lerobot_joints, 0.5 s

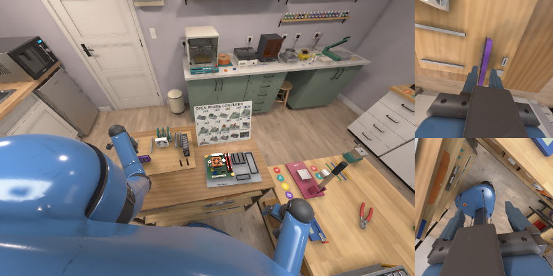R joints 6 -20 132 0 -112 9, 300 -240 986, 0 0 -100, -26 -97 0, 94. L joints 54 24 79 0 -103 -113, 375 615 972, 0 0 -100, -86 -50 0, 29. Torso joints 815. Base. Head 20 52. Camera 101 25 1734, 58 21 -79, 34 -94 0
{"right_j1.pos": 6.1, "right_j2.pos": -19.7, "right_j3.pos": 131.7, "right_j4.pos": -0.2, "right_j5.pos": -111.9, "right_j6.pos": 9.0, "right_grip.pos": 100, "left_j1.pos": 53.6, "left_j2.pos": 23.6, "left_j3.pos": 79.2, "left_j4.pos": 0.1, "left_j5.pos": -102.8, "left_j6.pos": -113.4, "left_grip.pos": 31, "t1.pos": 814.6, "forward.pos": 0.0, "left.pos": 0.0, "turn_left.pos": 0.0, "pan.pos": 20.0, "tilt.pos": 52.1}

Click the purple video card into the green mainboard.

{"right_j1.pos": 6.1, "right_j2.pos": -19.7, "right_j3.pos": 131.6, "right_j4.pos": -0.2, "right_j5.pos": -111.9, "right_j6.pos": 9.0, "right_grip.pos": 100, "left_j1.pos": 53.7, "left_j2.pos": 23.1, "left_j3.pos": 74.4, "left_j4.pos": 0.0, "left_j5.pos": -97.4, "left_j6.pos": -113.4, "left_grip.pos": 31, "t1.pos": 814.6, "forward.pos": -0.1, "left.pos": -0.1, "turn_left.pos": 0.0, "pan.pos": 19.9, "tilt.pos": 52.1}
